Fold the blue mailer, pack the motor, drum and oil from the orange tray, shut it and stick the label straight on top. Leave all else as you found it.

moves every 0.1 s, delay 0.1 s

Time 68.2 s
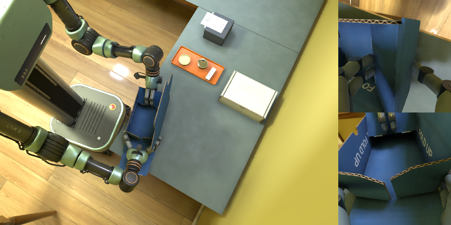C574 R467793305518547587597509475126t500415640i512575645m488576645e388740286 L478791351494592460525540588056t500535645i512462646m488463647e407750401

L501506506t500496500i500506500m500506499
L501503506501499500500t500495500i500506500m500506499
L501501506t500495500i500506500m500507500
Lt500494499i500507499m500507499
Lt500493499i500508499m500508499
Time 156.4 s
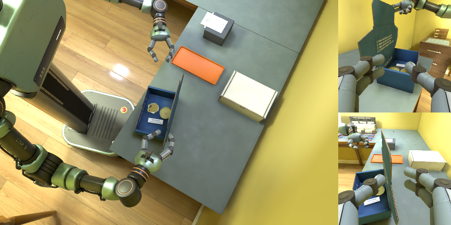C574 R492733295546535582588492454030t500476645i512523647m488523647e390729267 L493757382506508401400503494032t500525646i512476647m488476647e417728449

R504499515 L539500480
R503499516 L531499474
R502499516 L520500468501500500500
R501499516 L508500462501500500500
R501499515 L499500461
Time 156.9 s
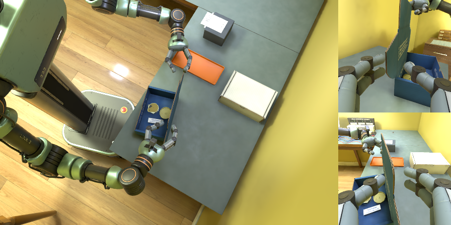C574 R495733302546535582588493453030t500476645i512523647m488523647e393731273 L509758370504508400400501496030t500524646i512477647m488477647e430730436

R501499509 L497500475
L498499492
L499499500
hold
hold
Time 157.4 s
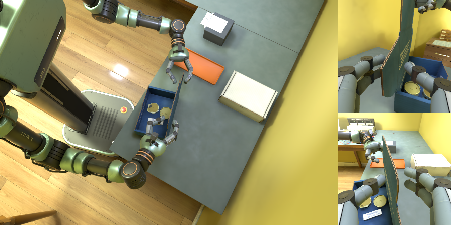C574 R496733306546535582588493453030t500476645i512523647m488523647e394732277 L509758359504509400400501496030t500524646i512477647m488477647e430732428

hold
R499499500t500505500i500495500m500495500 Lt500494500i500506500m500506500
R500499500
Rt500505500i500495500m500495500 Lt500494500i500506500m500506500
Rt500505500i500495500m500495500 Lt500494500i500506500m500506500
Rt500505500i500495500m500495500 Lt500494500i500506500m500506500
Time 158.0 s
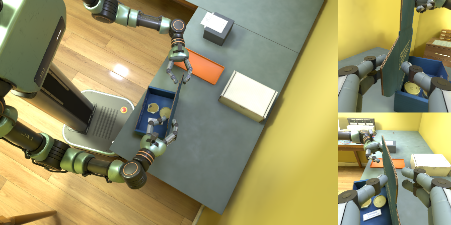C574 R496733306546535582588493453021t500481645i512519647m488519647e394732277 L509758359504509400400501496020t500519646i512482647m488483647e430732428

R498499500499499499500t500505500i500495500m500495500 L499499500500500501500t500494500i500506500m500506500
R496499501495496491500t500505500i500494500m500495500 L499499500500499506500t500494500i500506500m500506500
R494499501490492481500t500505500i500494500m500495500 L499499500499499511500t500494500i500506500m500506500
R488501503485488471500t500505500i500494500m500495500 L498499500499499509500t500494499i500506499m500501499
R483504504481485463500t500505500i500494500m500494500 L499499500500500505500t500497499i500503499m500503499
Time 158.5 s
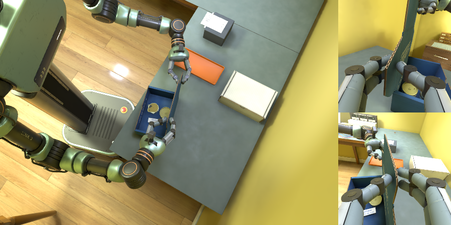C574 R495733307546535582589478460007t500488645i512511647m488512647e393732277 L509758359505509401400493495003t500510646i512490647m488490647e430732428

R481508504478482459500t500499500i500499499m500494500 L499499500500500502500t500489494i500508496m500510495
R481512504477482457500t500501499i500495498m500499499 Lt500480489i500514493m500518492
R484517504477482457500t500510496i500486494m500494497 Lt500476485i500517491m500522489
R487520504477482458500t500519491i500476490m500488494 Lt500477486i500515492m500523489
R490522502477482459500t500523487i500468485m500484491
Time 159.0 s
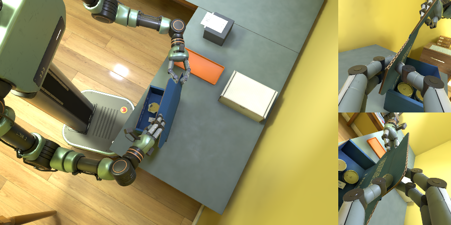C574 R486738309546534582545411511003t500491645i512518649m488505645e382734279 L509758359504509400401488495000t500507645i512495645m488490647e430732428

R494524501477482459500i500467484 Li500515492
R498523500479484462500i500470485m500485492
R500519500481486466500t500522487i500473486
R500514500485489474500i500477489
R500510500489492483500
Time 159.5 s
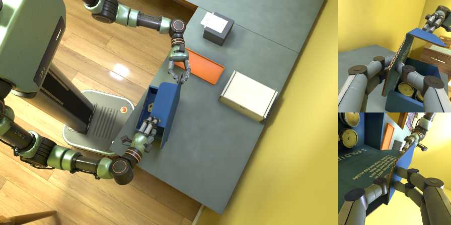C574 R484748310547533582473417549000t500491645i512509647m488504644e380735281 L509758359504509400401488495000t500508645i512495645m488491647e430732428

R500506500494496492500
R500503500497498498500
Rt500524486i500481491
hold
R499499500500500500500
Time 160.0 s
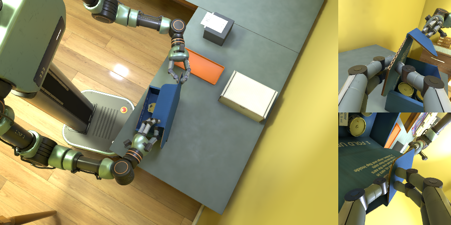C574 R484750309546533582461425553000t500491646i512508647m488505644e380735281 L509758359504509400401488495000t500508645i512495645m488491647e430732428

hold
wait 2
Rt500523487i500482491m500486494 Lt500480488i500514493m500520490
Rt500511495i500492496m500494497 Lt500490495i500506497m500509496
Rt500499500i500501500m500501500 Lt500501500i500499500m500499500
Rt500498500i500502500m500502500 Lt500502500i500498500m500498500
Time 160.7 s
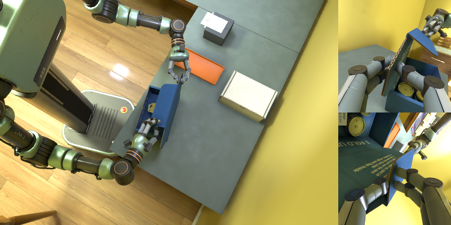C574 R484749309547533582461424552000t500490646i512509647m488505644e380735281 L509758359504509400401488495000t500508645i512495646m488490647e430732428

Rt500497500i500502500m500503500 Lt500502500i500497500m500497500
Rt500496500i500503500m500504501 Lt500503500i500497500m500497500
Rt500491499i500509499m500512501 L499499500t500510500i500489500m500491499
Rt500489500i500513499m500518502 Lt500514500i500486500m500489499
Ri500513499 Lt500511500i500488501m500491500
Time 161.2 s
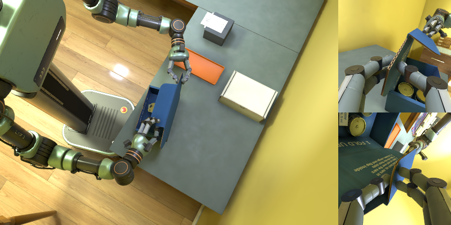C574 R484750309546533582461425553011t500485646i512515647m488510645e380735281 L509758359504509400401488495009t500513645i512490646m488486647e430732428

Rt500495500i500509499m500507501
Ri500505499
R494498503503504507500i500501500 L498499502499501490500i500498500
R488496505508509517500i500499500 L497500505498503478500
R487491504514513528500i500497500 L498500516498503480500
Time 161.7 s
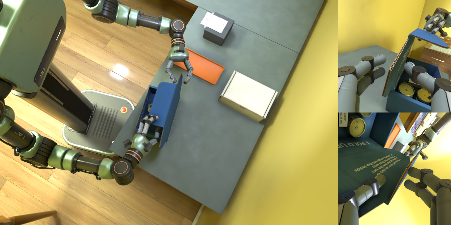C574 R483749310547534581469420551033t500476645i512529646m488523646e377735282 L509758359504507400400498496030t500524645i512478647m488477647e431732429

R492485501519516536500i500496500 L501498530499501491500
R497483497521516537500i500496500 L503498538
R499483492519513532500i500496500 L503498540
R497486481 L504495529504503487500
R493491470498499497500 L505489512510509466500
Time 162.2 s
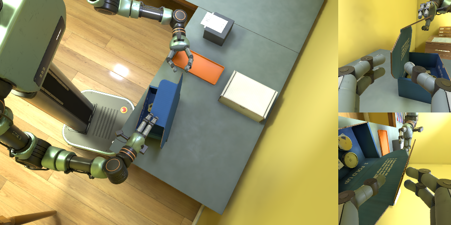C574 R480742308547535581531407521031t500476645i512525646m488523646e375734275 L510758376503506400401514498030t500524645i512477646m488477647e434728439

R491497464486489482500 L505485499514513453500
R491500464476480476500i500499501 L504484495516514450500
R495501468471475475500 L503485495515515451500
R500500474469474475500 L502486496514517451500
R508499481468473474500 L500487495513520451500
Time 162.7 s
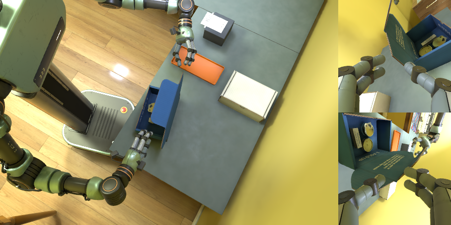C574 R477742290537550578488419557030t500476645i512523647m488523646e379727259 L513751376494532405449581530030t500524645i512477646m488477647e437725441

R514498487468473474500 L497488493513522452500
R517499494468474474500 L495489491512524454500
R516500499468474473500 L494490490513527454500
R512503504468474474500 L494491490513528455500
R507507507468474473500 L495492490514530456500
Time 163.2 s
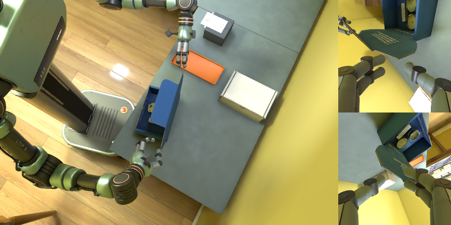C574 R484743285534575556429481568030t500476645i512523647m488523646e393729268 L512747372495558419545574550030t500524645i512477646m488477647e438727437

R503506506476481480500 L495494491515532458500
R500502502489491491500 L496496492515533459500
L498497492516533460500
L498498491517533461500
L498498494513525471500
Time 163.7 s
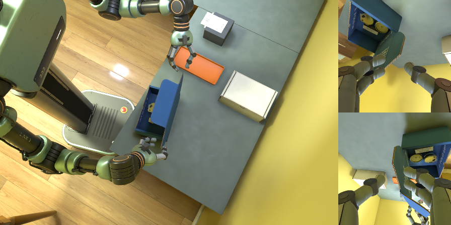C574 R486745286540581542415516550030t500476645i512523647m488523646e392732275 L510745368506578438599503513030t500524645i512477646m488477647e436731424

L498499498506511488500
L499499501501503497500
hold
hold
hold
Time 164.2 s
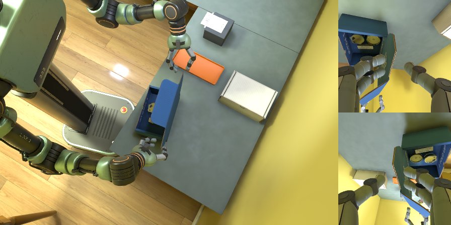C574 R486745286540581543415516550030t500476645i512523647m488523646e392732275 L510745367511581443599484496030t500524645i512477646m488477647e435731422

R504512507501499501500 L500512492500501502500
R509523514502498502500 L500524485500501503500
R511528519 L499528481499501502500
R508526518 L498526483
R502515511 L497515490
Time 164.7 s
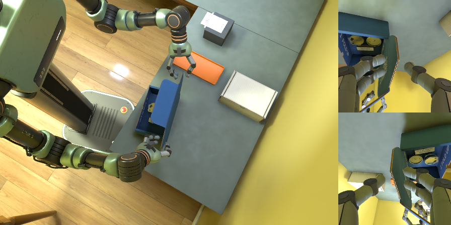C574 R490753291538581545414513549030t500476645i512523647m488523646e395733282 L510753361507581442599487495030t500524645i512477646m488477647e434732416

R499504504
L498499500
R499499500
hold
hold
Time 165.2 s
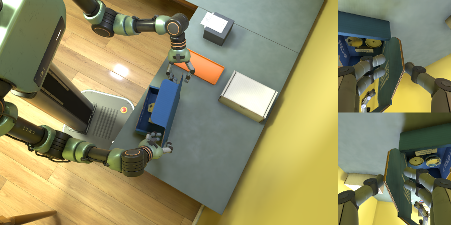C574 R491757294538581545414513549030t500476645i512523647m488523646e395734286 L509757359507581442599487495030t500524645i512477646m488477647e432733413

hold
L499498501
hold
hold
hold
R499499499500499501500t500505500i500494500m500496500 L500499500t500496500i500505500m500505500
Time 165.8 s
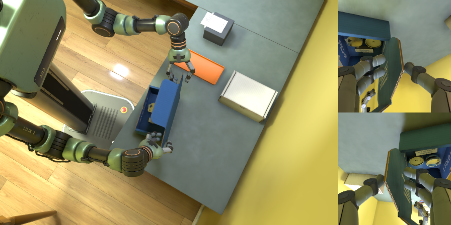C574 R491757294538581545414513549030t500476645i512523647m488523646e395734286 L510757359507581442599487495030t500524645i512477646m488477647e432733413

R499499498 L500499499500500501500
Rt500505500i500494500m500496500 Lt500496500m500506500
Rt500505500i500494500m500496500 Lt500496500i500505500m500506500
R499499501t500505500i500494500m500496500 L498499500t500496500i500505500m500506500
R499499501501501500500t500505500i500494499m500496500 Lt500496500i500505500m500506500
